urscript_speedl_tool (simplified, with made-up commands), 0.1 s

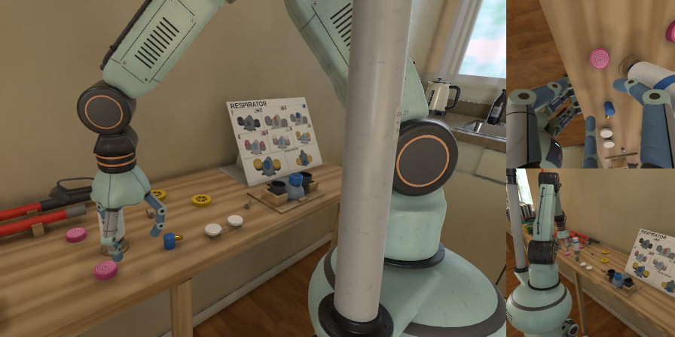R -212 348 457, 1 100 5, 1 -5 100, 78, tips 0 -47 146, 40 23 146, -41 24 146. Base. Camera 438, 3 38 92, 100 -8 0

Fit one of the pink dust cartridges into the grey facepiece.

speedl(in_tool([0.152, 0.026, 0.095, 0.02, 0.00, -0.09]), a=5)
rq_move(115)
set_thumb([0.000, 0.000, 0.000])
set_index([0.000, 0.000, 0.000])
set_middle([0.000, 0.000, 0.000])
set_base([0.000, 0.000, 0.00])
